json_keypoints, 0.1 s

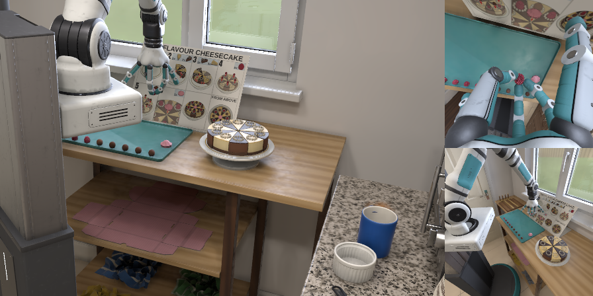R 463 342 163, 0 1 -100, -14 -99 -1, 15, tips 0 -16 146, 102 -33 138, 10 13 147, -9 12 147, -102 -34 138. Base. Camera -438 -1146 727, 58 71 -41, 79 -61 6
{"arm": {"points": [462.8, 341.0, 283.2, 465.3, 359.5, 163.4, 460.2, 324.4, 163.1], "thumb": [0.0, -15.6, 146.5], "index": [102.0, -32.8, 137.9], "middle": [10.0, 12.9, 146.6], "ring": [-9.2, 12.1, 146.8], "little": [-102.3, -33.5, 137.6]}, "base": [0.0, 0.0, 0.000]}

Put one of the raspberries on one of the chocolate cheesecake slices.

{"arm": {"points": [486.9, 287.9, 285.0, 488.6, 298.2, 165.0, 485.6, 278.1, 165.0], "thumb": [0.0, -12.3, 144.4], "index": [101.8, -32.6, 138.1], "middle": [8.0, 10.4, 144.7], "ring": [-7.2, 10.2, 145.6], "little": [-102.0, -33.4, 137.8]}, "base": [-0.3, 0.0, 0.000]}
